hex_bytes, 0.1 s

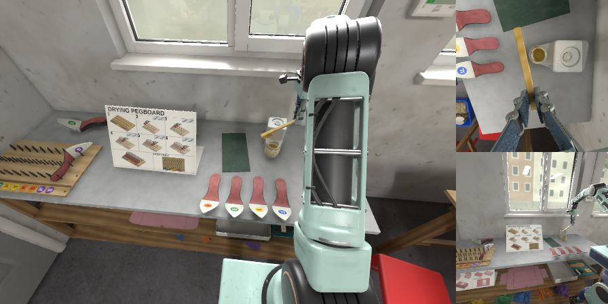R 286 485 608, 8 100 0, -3 1 100, 13. Base. Head 6 49. Camera 757, 0 75 66, 100 0 0

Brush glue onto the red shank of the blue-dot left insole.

800800800800800800EFA800800800800800
